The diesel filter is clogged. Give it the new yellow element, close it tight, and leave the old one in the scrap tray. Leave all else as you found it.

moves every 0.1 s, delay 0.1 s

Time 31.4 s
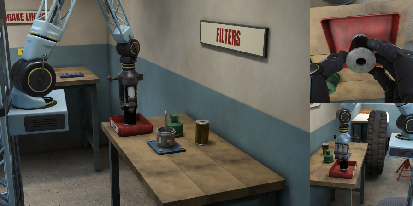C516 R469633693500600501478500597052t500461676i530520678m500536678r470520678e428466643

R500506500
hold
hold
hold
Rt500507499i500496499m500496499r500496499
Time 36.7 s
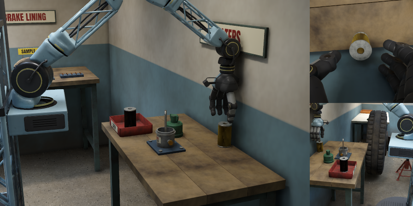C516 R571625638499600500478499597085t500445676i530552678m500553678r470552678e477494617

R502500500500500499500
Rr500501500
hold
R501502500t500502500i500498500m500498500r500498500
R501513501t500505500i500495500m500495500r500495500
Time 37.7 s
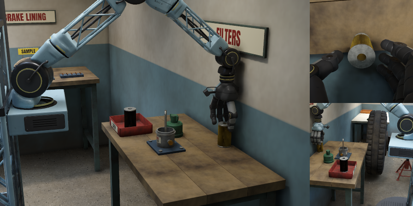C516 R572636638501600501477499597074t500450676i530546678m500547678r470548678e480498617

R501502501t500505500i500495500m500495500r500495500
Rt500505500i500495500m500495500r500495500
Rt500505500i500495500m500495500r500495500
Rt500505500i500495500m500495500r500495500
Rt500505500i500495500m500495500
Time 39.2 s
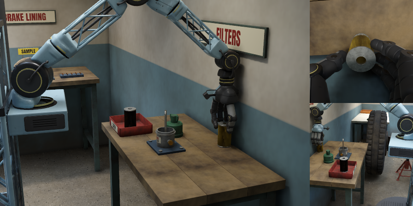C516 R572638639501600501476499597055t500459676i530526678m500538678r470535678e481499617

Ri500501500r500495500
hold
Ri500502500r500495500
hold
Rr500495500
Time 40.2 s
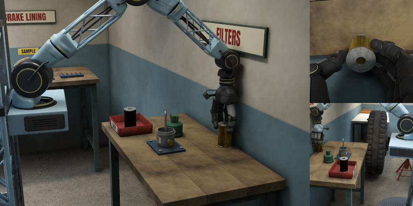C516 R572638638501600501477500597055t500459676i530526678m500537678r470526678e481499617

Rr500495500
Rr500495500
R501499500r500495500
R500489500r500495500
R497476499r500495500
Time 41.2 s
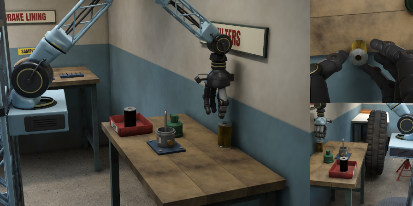C516 R561619638501600501477500597055t500459676i530526678m500537678r470512678e469486617

R453464496t500503500i500498500m500498500r500499499
R451466497t500501500i500499500m500499500r500498500
R450466496t500504500i500496500m500496500r500498500
R449468496t500505500i500495500m500495500
R448471496t500505500i500495500m500495500
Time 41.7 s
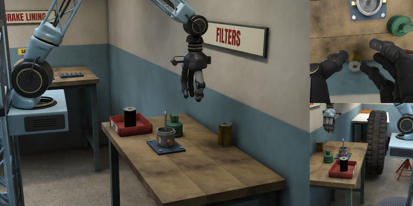C516 R537601636501600500478500597051t500461676i530524678m500535678r470508678e445468614

R447475496t500505500i500495500m500495500
R447480496t500505500i500495500m500495500
R455492496t500505500i500495500m500495500
R468504498t500505500i500495500m500495500
R483509499t500505500i500495500m500495500
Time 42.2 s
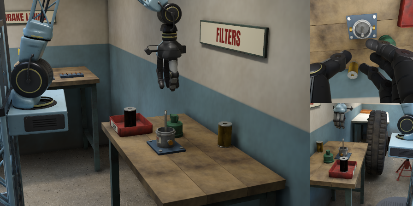C516 R512592635501600500478500597037t500468676i530516678m500528678r470507678e419458612

Rt500505500i500495500m500495500
Rt500505500i500495500m500495500
Rt500505500i500495500m500495500
R500500500t500505500i500495500m500495500
Rt500505500m500495500
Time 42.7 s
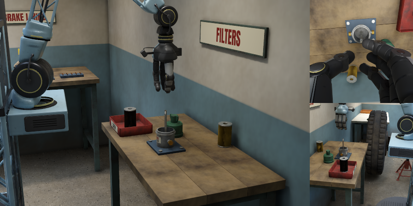C516 R510594634500600500478500597023t500474676i530509678m500520678r470507678e417457612

Rt500505500m500495500
Rt500505500m500495500
Rt500505500m500495500
Rt500505500m500495500
R501500500t500503500i500508500m500500499r500508500
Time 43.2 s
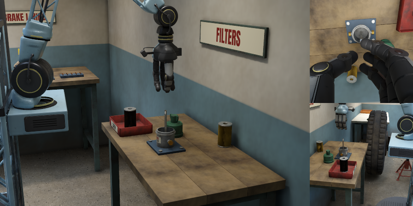C516 R509594634500600500478500597009t500481676i530506678m500513678r470507678e417457612

R508500500500499500500t500498500i500511500m500505500r500511500
R518500501500497499500t500494500i500514500m500509500r500514500
R529505502500496498500t500490500i500513500m500511501r500513500
R535511503501495497500t500489500i500512500m500512500r500512500
R538516503501494496500t500488500i500512500m500512500r500512500
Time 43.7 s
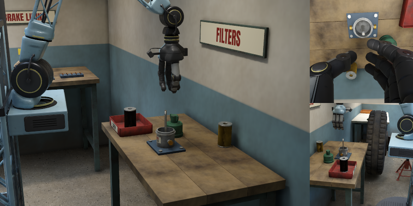C516 R518595635501600500474500596021t500477676i530521678m500521678r470521678e422459612

R538518502501494495500t500488500i500512500m500512500r500512500
R537518502502494494500t500487500i500512500m500512500r500512500
R536519502502495494500t500487500i500512500m500512500r500512500
R536519501502495494500t500487500i500512500m500512500r500512500
R536520502502494494500t500487500i500512500m500512500r500512500
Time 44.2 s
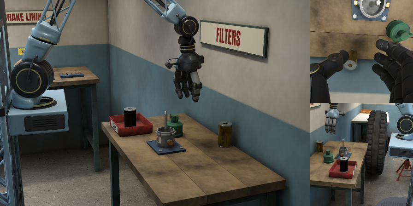C516 R537604636509600504464500593056t500460676i530539678m500539678r470539678e438465612

R536520502503494493500t500487500i500512500m500512500r500512500
R536520501503494493500
R535521502503495494500
R536521502503495494500
R536521502503494495500
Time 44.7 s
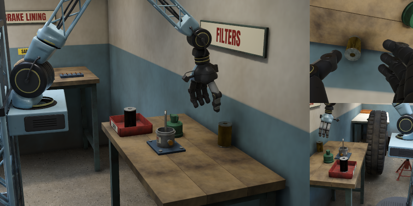C516 R555615637518598509455500589083t500446676i530552678m500552678r470552678e453473609

R535520502502494496500
R530518501501495496500
R524515502501496497500
R514508501
hold
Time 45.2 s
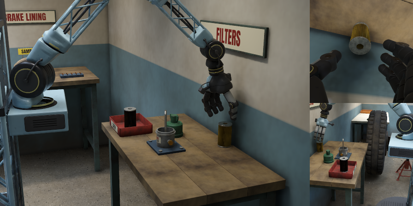C516 R571624638522597514447500585084t500445676i530552678m500552678r470552678e467484606

hold
hold
R500508500t500501500i500499500m500499500r500499500
R500517500t500504500i500496500m500496500r500496500e507506504
R500525500t500505500i500495500m500495500r500495500
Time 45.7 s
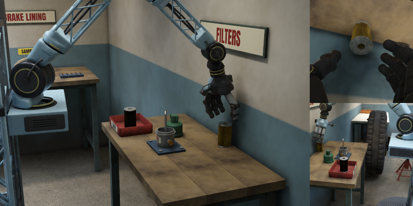C516 R571626638522597514447500585083t500445676i530552678m500552678r470552678e468485605

R500527500i500495500m500495500r500495500
R500524500t500505500i500495500m500495500r500495500
R500518500t500505500i500495500m500495500r500495500
R499508501t500505500i500495500m500495500r500495500
R499503500t500505500i500495500m500495500r500495500
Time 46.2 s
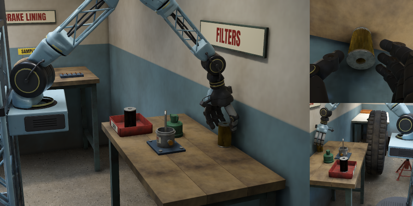C516 R571637638522597514447500585069t500452676i530545678m500545678r470545678e474490607

Rt500505500i500495500m500495500r500495500
Rt500505500i500495500m500495500r500495500
Rt500505500i500495500m500495500r500495500
Rt500505500i500495500m500495500r500495500
Rt500505500i500495500m500494500r500494500
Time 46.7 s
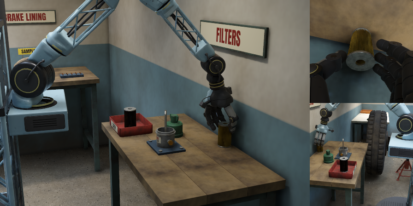C516 R571638638522596514447500585057t500458676i530538678m500538678r470538678e474491607

Rt500500499i500494500m500499500r500494500
Ri500494500r500494500
Ri500494500r500494500
Ri500494500r500494500
Ri500494500r500494500
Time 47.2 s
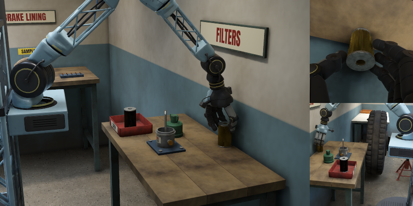C516 R571638638522596514447500585056t500458676i530530678m500537679r470529678e474491607

Ri500494500r500494500
Ri500494500r500494500
Rt500500501i500494500r500494500
Ri500498500r500494500
Ri500500499r500494499
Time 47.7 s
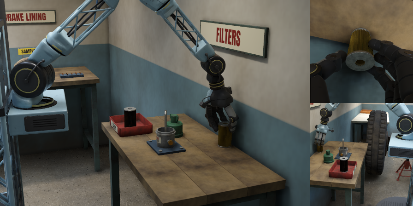C516 R571638638522596514447500585057t500457676i530522679m500537679r470521678e474491607

Rt500501500i500498500r500499500
Rt500505499i500496499m500497499r500499499
Rt500509498i500494499m500495499r500497499
Rt500511498i500493498m500494499r500495498
hold
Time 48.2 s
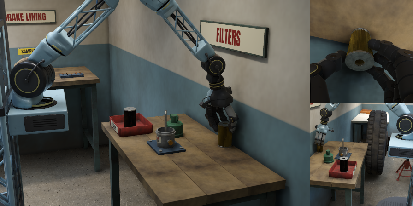C516 R571638638522596514447500585054t500458676i530521678m500535678r470519678e474491607

Rt500510498i500493498m500495499r500495498
hold
hold
Rt500510498
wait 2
R499486500
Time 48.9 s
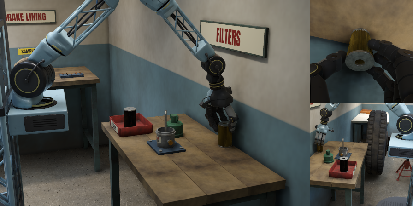C516 R571638638522596514447500585053t500459676i530521678m500535678r470518678e474491607

R495473500500501500500
R484460499500503500500
R471458498500506500500
R462458497500507500500
R457460497500507500500
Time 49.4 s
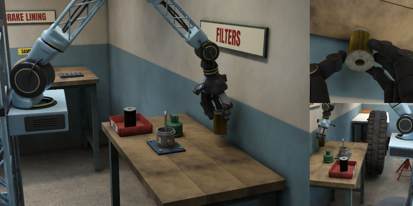C516 R563622638524596513452500588053t500459676i530521678m500535678r470518678e464481607

R454463497500507500500
R452464497500507501500
R451466496500507501500
R451468496500507501500
R450470496500507501500
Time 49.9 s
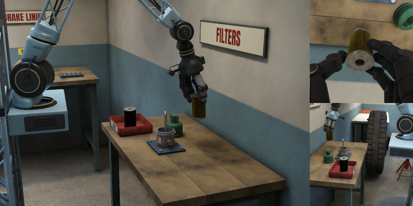C516 R540604636526596510464500593053t500459676i530521678m500535678r470518678e437464609

R449471497500507501500
R448476496500506501500
R449483496500506501500
R459495497500505501500
R472505498500504501500
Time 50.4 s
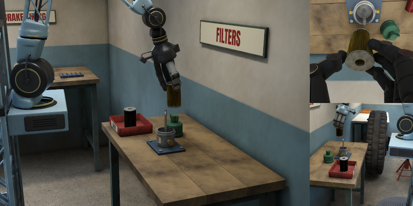C516 R514592635527596507475500597053t500459676i530521678m500535678r470518678e408455610

R487508499
R495504499500501501500
hold
hold
R500505502500500502500
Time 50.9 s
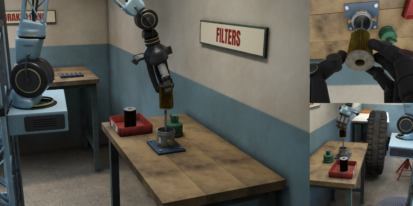C516 R509594634526596506477500597053t500459676i530521678m500535678r470518678e402454610

R499510503500500503500
R500517502
R500522501
R500531500
R500540500
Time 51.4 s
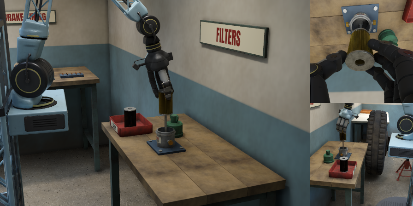C516 R509601635523597506477499597053t500459676i530521678m500535678r470518678e409455610

R500546499
R500546499
R499543500500500500500
R499538501
R500528500
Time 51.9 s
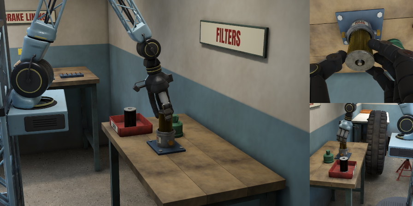C516 R509624635523597506477499597053t500459676i530521678m500535678r470518678e427460612

R500518500
R499512500i500493498m500495499r500496499
R499511500
R500507499
hold
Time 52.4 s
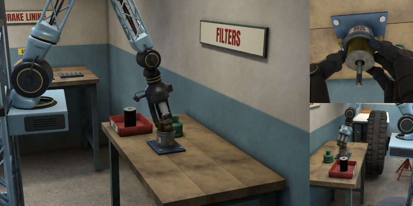C516 R509633635523597506478499597053t500459676i530521678m500535678r470518678e437464615

R500502500
hold
Rt500507499i500495498m500496499r500498499
R499501500t500503500i500498500m500499500r500499500
Rt500499500i500501500m500501500r500501500
hold
R500501500t500499500i500501500m500501500r500501500
R500500500t500499500i500501500m500501500r500501500
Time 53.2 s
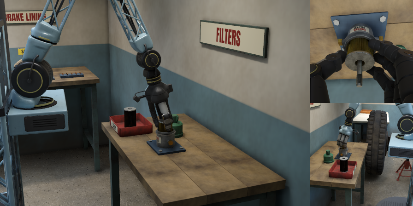C516 R509633635523597506478499597055t500457676i530522678m500536678r470519678e437465615

R500497500t500497500i500503500m500503500r500504500
R500486500500500499500t500493500i500509500m500507500r500510500
R500473500t500490500i500516499m500510500r500517500e472488500
R499458500499500500500t500489500i500520500m500512500r500520500e461484497
R500451502499500503500t500488500i500521500m500512500r500522500
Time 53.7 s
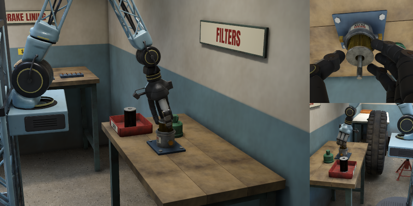C516 R509628635524597506478499597067t500452676i530530678m500542678r470528678e432462614

R503455506498500505500t500488500i500518500m500512500r500520500
R506466515498500506500t500488500i500515500m500512500r500517500
R510480531498500507500t500488500i500513500m500512500r500514500
R514491544499500507500t500489500i500511500m500510500r500511500
R516502551499500507500t500493500m500506500
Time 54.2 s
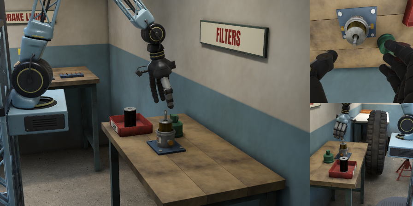C516 R510608641517599504477500597101t500435676i530556679m500559678r470556678e420458614

R516509553498500507500t500497500m500502500
R514517548498500506500t500501500m500499500
R512522540499500506500
R509526529500500505500t500502500
R506527520500500504500t500502500
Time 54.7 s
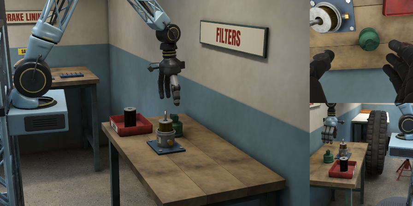C516 R518614665505600500478501597110t500430676i530563678m500564678r470563678e438466625

R504527512500500503500t500503500
R502523507t500503500
R501514503
R500505501500500500500
hold
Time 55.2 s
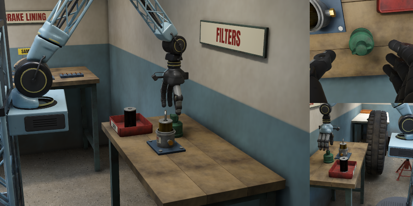C516 R520626672500600500478500597107t500433676i530563678m500564678r470563678e450474630

hold
R501509500t500502500i500499500m500498500r500499500
R501519501t500505500i500496500m500495500r500496500
R502530501
R501535501t500504500i500496500m500495500r500496500
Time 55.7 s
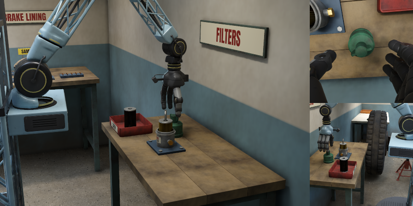C516 R520630672500600500478500597104t500435676i530562678m500562678r470562678e452475631

R500537500t500503500i500496500m500495500r500496500
R500536500i500496500m500495500r500496500
R500529499t500503500i500496500m500495500r500496500
R500520500t500503500i500496500m500495500r500496500
R500510500t500504500i500496500m500495500r500496500
